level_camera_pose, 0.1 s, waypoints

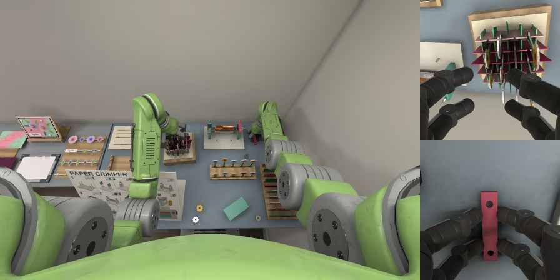R 261 878 482, 0 100 0, -99 0 -10, 13, tips 18 -14 147, 18 15 147, -18 14 148, -18 -14 148. L -149 652 372, 14 97 20, -99 13 5, 32, tips 18 23 146, 18 -24 147, -18 -24 147, -18 24 146. Base. Head 0 62. Camera 895, 0 88 47, 100 0 0
R565720371500600500401500490013t500500500i500500500m500500500r500500500 L463663343514597520401513505032t500500500i500500500m500500500r500500500 B500500500 E500500

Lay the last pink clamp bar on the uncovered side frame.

R565720371500600500401500489000t500513494i500480490m500478489r500522489 L463663343513597520401513504033m500498500 E501499
